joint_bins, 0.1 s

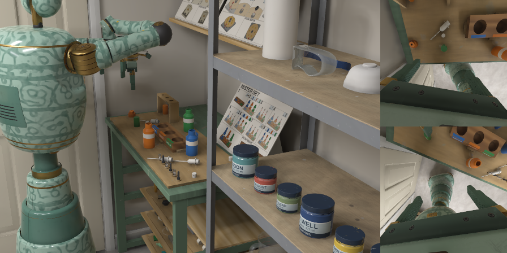R joints 108 35 -91 125 -110 108 -125, 331 -111 335, 0 0 -100, 0 -100 0, 110. L joints 83 -11 -75 46 110 -117 44, 528 -65 234, 1 0 -100, -76 -64 0, 110. Torso joints 438. Base. Camera -1301 -1531 873, 80 49 -35, 53 -85 0

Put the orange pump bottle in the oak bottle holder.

130 128 127 129 129 127 129 255 131 129 128 131 132 125 132 255 123 128 128 128
